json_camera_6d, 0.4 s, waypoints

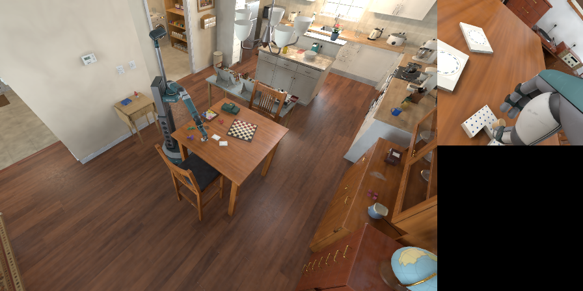R -154 -82 2044, -1 66 75, 56 63 -54, 22, tips 15 28 124, 24 65 126, 7 66 125. Base. Camera 1535, 1 -66 -76
{"arm": {"position": [-0.154, -0.082, 2.044], "rotation": [0.832, -0.413, 0.372, 0.555, 0.632, -0.541], "gripper": 0.022, "thumb": [0.015, 0.028, 0.124], "index": [0.024, 0.065, 0.126], "middle": [0.007, 0.066, 0.125]}, "base": [0.000, 0.000, 0.000]}

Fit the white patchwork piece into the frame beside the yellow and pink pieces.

{"arm": {"position": [-0.156, -0.074, 2.054], "rotation": [0.831, -0.413, 0.371, 0.556, 0.631, -0.541], "gripper": 0.020, "thumb": [0.015, 0.030, 0.125], "index": [0.024, 0.065, 0.125], "middle": [0.007, 0.064, 0.125]}, "base": [0.000, 0.000, 0.000]}
